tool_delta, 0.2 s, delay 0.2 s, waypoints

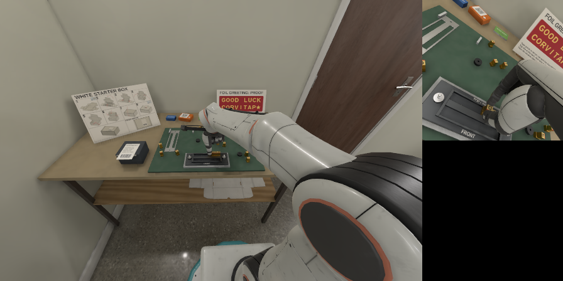R -7 518 539, 0 100 -8, 6 8 100, 0, tips 21 51 176, 23 81 178, 9 64 89, -15 61 80, -31 59 73. Base. Head -3 40. Camera 590, 0 64 77, 100 0 0

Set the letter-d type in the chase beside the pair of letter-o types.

R501503500501500500499t502512497i501488496m500500500r500501500l501500500 B500500500
